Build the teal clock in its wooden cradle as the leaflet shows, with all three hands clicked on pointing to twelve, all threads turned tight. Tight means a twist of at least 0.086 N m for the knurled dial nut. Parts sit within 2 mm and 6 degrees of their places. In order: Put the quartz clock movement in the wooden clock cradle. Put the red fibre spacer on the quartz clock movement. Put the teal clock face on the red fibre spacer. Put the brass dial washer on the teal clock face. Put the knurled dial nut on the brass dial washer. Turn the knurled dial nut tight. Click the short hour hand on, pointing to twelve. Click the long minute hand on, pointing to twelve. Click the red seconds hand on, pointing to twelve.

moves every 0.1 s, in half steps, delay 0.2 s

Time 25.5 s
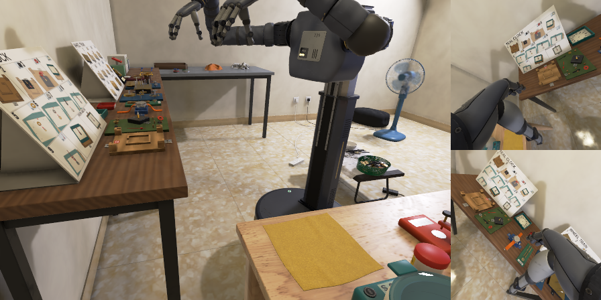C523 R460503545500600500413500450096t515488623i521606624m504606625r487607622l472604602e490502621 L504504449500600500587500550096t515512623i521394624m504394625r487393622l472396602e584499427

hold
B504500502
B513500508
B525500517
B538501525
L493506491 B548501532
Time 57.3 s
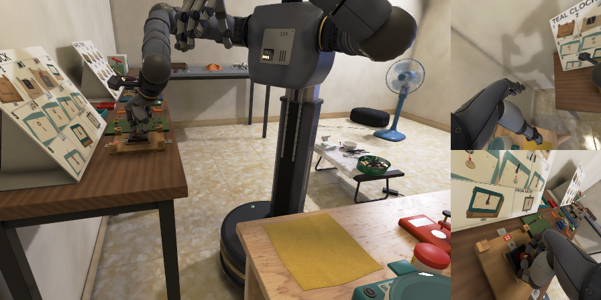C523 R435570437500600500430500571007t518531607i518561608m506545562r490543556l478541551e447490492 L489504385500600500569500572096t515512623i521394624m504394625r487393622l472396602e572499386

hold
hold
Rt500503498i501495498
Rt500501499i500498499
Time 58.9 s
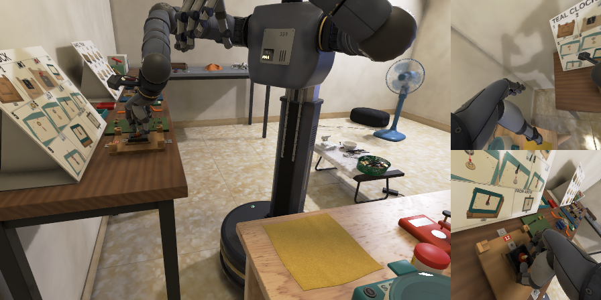C523 R435568437500600500430500572017t517525606i517570607m506544573r490541562l478540558e447489492 L489504385500600500569500572096t515512623i521394624m504394625r487393622l472396602e572499386

R490490543500536500500r500500502
R490496547502536500500
R490498549502536500500r500499501
R490502551500536500500
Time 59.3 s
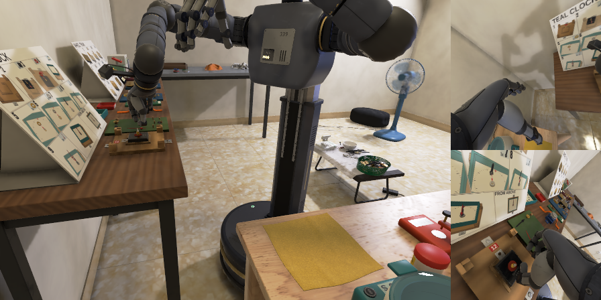C523 R433564445500600500450500587017t517525606i517569608m506544574r490541565l479539559e444488497 L489504385500600500569500572096t515512623i521394624m504394625r487393622l472396602e572499386

R492504551500536500500
R492506547500536498500
R492510542500536498500
R493516532500536500500
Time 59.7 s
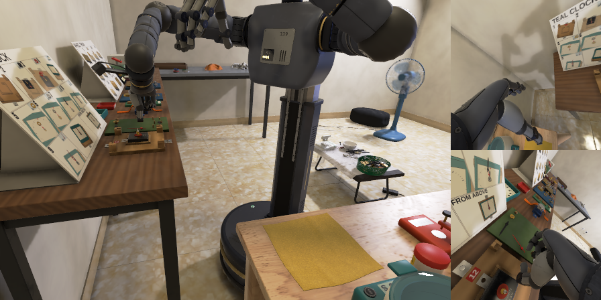C523 R431564455499600500472500596017t517525606i517569608m506544574r490540566l479539559e440488503 L489504385500600500569500572096t515512623i521394624m504394625r487393622l472396602e572499386

R496522522500534500500
R497524514500530500500
R497522506500524500500
R500514502
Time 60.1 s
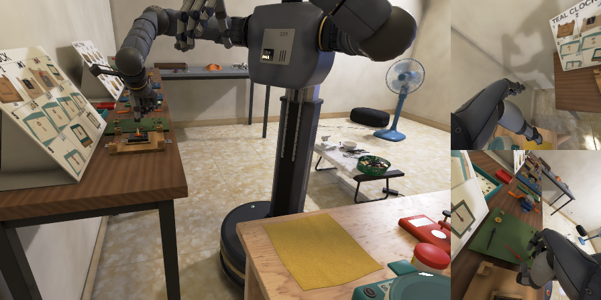C523 R430568462500600500499500600017t517525606i517569608m506544574r490540566l479539559e437491508 L489504385500600500569500572096t515512623i521394624m504394625r487393622l472396602e572499386

hold
R502498500500500500500
hold
Rt501504500i501495500
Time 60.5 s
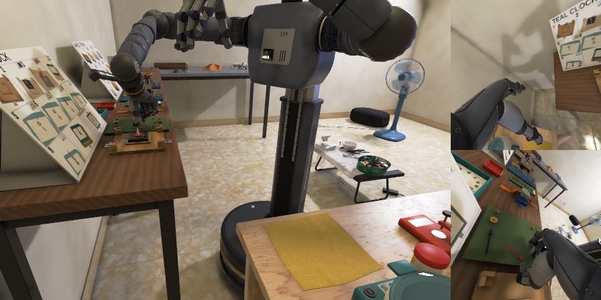C523 R430571463500600500509500600017t517525606i517569608m506544574r490540566l479539559e436494508 L489504385500600500569500572096t515512623i521394624m504394625r487393622l472396602e572499386

Rt501505500
Ri500496500
R500500500
Rt500502500
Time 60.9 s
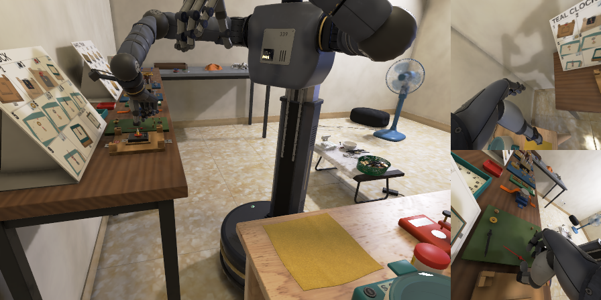C523 R430571463500600500509500600011t518528606i518564608m506544574r490540566l479539559e436494508 L489504385500600500569500572096t515512623i521394624m504394625r487393622l472396602e572499386

Rt499498500i500498499
Rt500501499i501495498m500500498r500501498l500500498
Rt500499500i500499500m500500501r500500501l500500501
R500502500t500503499i500498499m500500499r500500499l500500499
R500514502t500501501i500502501m500500501r500500501l500500501
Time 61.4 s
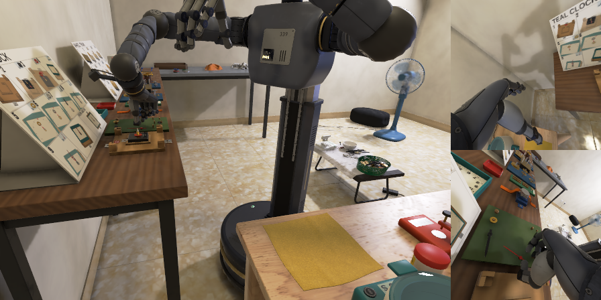C523 R430571463500600500509500600009t517529606i518562607m506544573r490540565l479539559e436494508 L489504385500600500569500572096t515512623i521394624m504394625r487393622l472396602e572499386

R500526502t500501500m500500501
R500526502
R500518502
hold
